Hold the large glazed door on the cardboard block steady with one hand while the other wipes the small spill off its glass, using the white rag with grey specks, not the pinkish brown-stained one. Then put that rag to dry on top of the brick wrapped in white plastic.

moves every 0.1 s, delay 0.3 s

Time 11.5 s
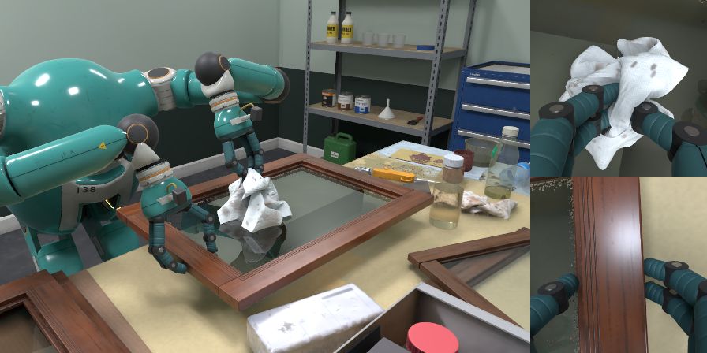C522 R466606419537590478426515434054t500457645i512527646m488528647e375571410 L492586468534591475438502422000t500509646i512497648m488496647e504553546

L500518501
L500525501
L499526502
L499523502
L500518501
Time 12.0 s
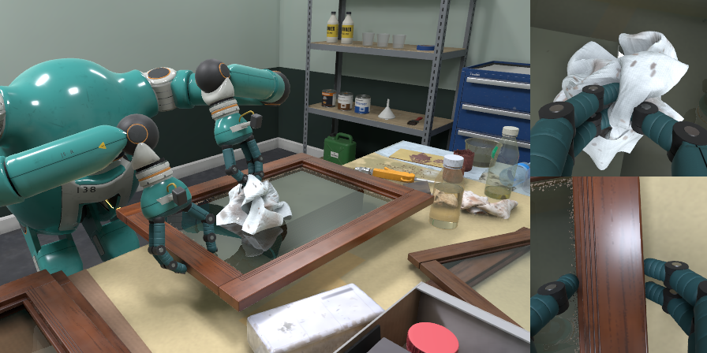C522 R466606419537590478426515434054t500457645i512527646m488528647e375571410 L492594468534591475438502422000t500509646i512497648m488496647e504556547

L500515500
L500512500
L500507500
hold
hold
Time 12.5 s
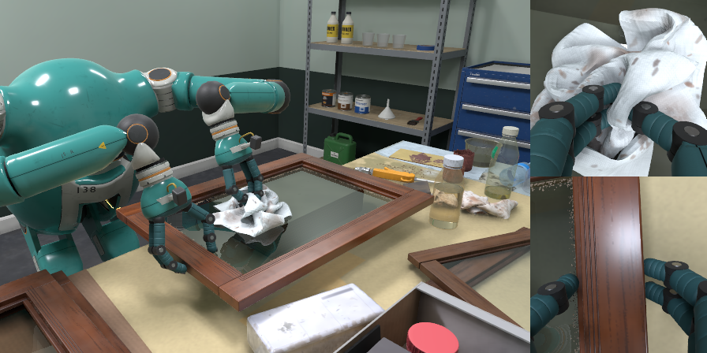C522 R466606419537590478426515434054t500457645i512527646m488528647e375571410 L492602468534591475438502422000t500509646i512497648m488496646e505561549

hold
hold
hold
hold
hold
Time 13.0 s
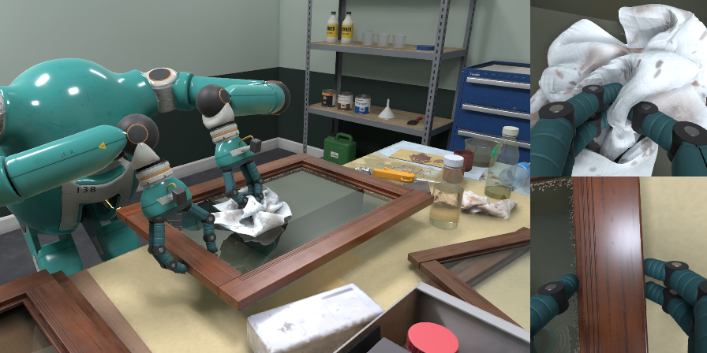C522 R466606419537590478426515434054t500457645i512527646m488528647e375571410 L492603468534591475438502422000t500509646i512497648m488496646e505562549

hold
hold
hold
L501502504
L502503508
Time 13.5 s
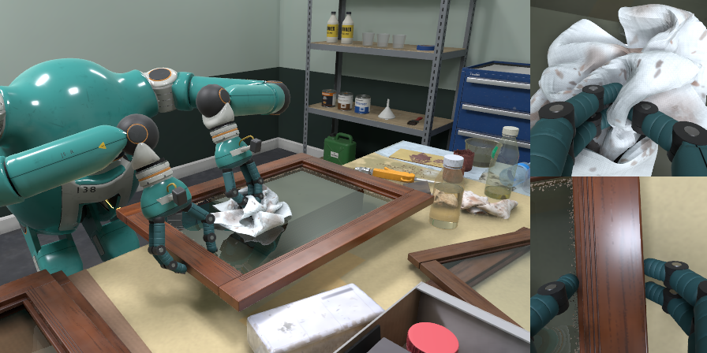C522 R466606419537590478426515434054t500457645i512527646m488528647e375571410 L492603468534591475438502422000t500509646i512497648m488496646e505562549

L506503506
L510503501
L510503495
L507503490
L501503487
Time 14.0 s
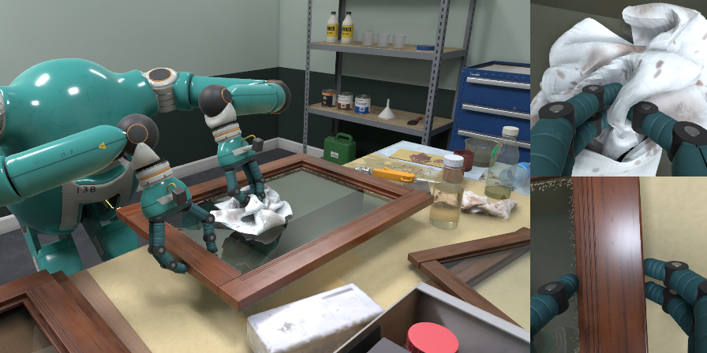C522 R466606419537590478426515434054t500456645i512527646m488528647e375571410 L494603470534591475438501422000t500509646i512497648m488496646e505562552

L495503486
L490503489
L486503493
L484502499
L483502505
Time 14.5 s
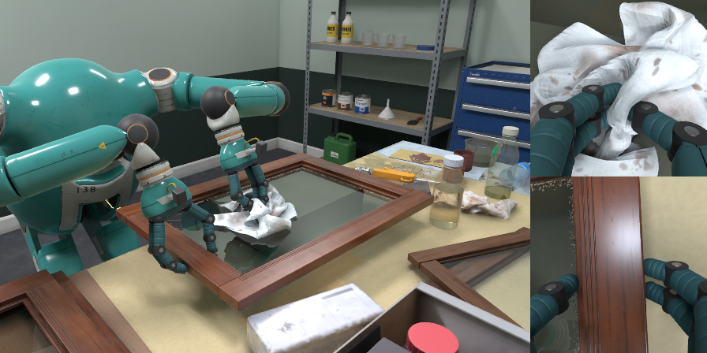C522 R466606419537590478426515434054t500457645i512527646m488528647e375571410 L492603464534591475438502421000t500509646i512497648m488496646e504562546

L487502513
L492502518
L500502520
L507502519
L515502515
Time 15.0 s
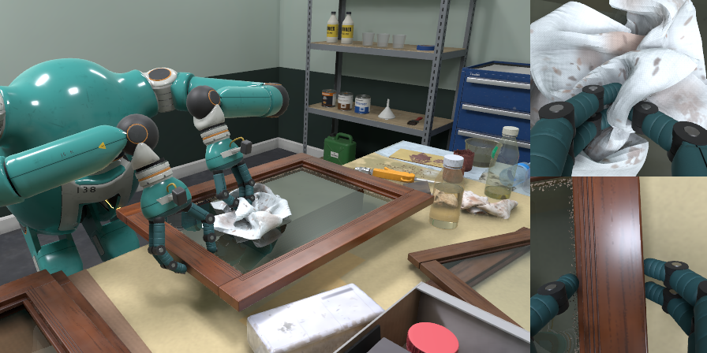C522 R466606419537590478426515434054t500457645i512527646m488528647e375571410 L486603470534590474438501422000t500509646i512497648m488496646e504562546

L521502509
L524503500
L523503491
L518503483
L511503476
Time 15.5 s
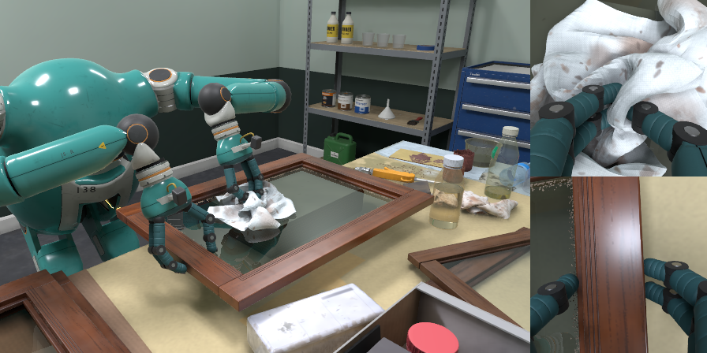C522 R466606419537590478426515434054t500456645i512527646m488528647e375571410 L495603474534591475438501422000t500509646i512497648m488496646e506561556

L500503473
L489503474
L480503480
L473502488
L470502501
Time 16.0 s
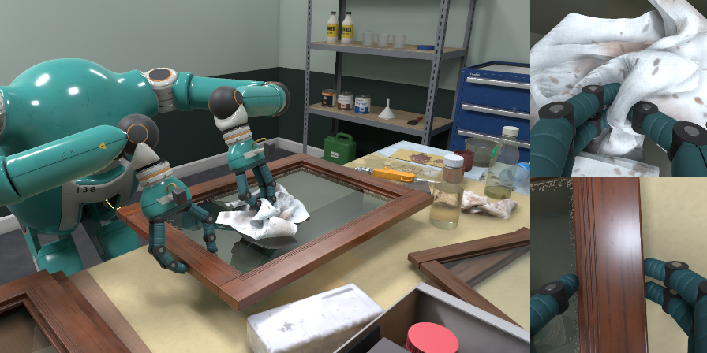C522 R466606419537590478426515434054t500457645i512527646m488528647e375571410 L497603463534591475438502422000t500509646i512497648m488496646e504563546

L471502512e499499497
L478502523e503498509
L487502530
L501502533
L514502532
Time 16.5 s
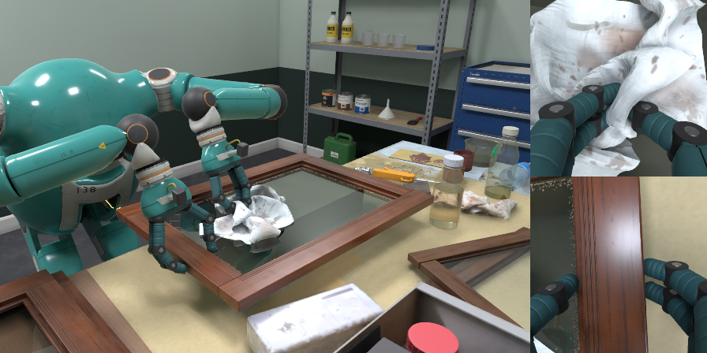C522 R466606419537590478426515434054t500456645i512527646m488528647e375571410 L483603465534590474438501422000t500509646i512497648m488496646e503562542

L526502525
L535502514
L538503499
L536501486
L527490477
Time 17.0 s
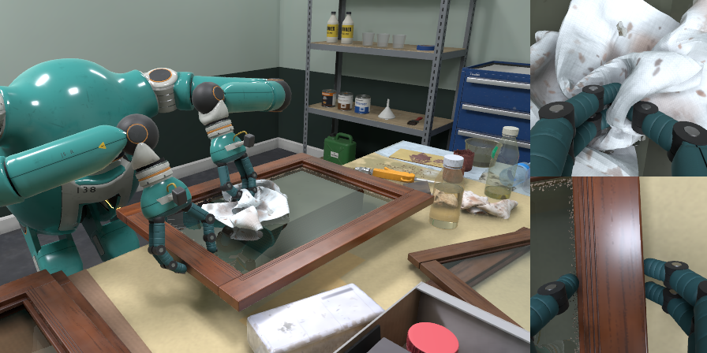C522 R466606419537590478426515434054t500456645i512527646m488528647e375571410 L492603479534590474438501422000t500509646i512497648m488496646e506561559

L518479472
L510474466497502497500t500478488i500519490m500516492
L507474462494504495500t500484492i500514493m500511495
L506476459493506495500t500486494i500513494m500509496
L506478457493506494500
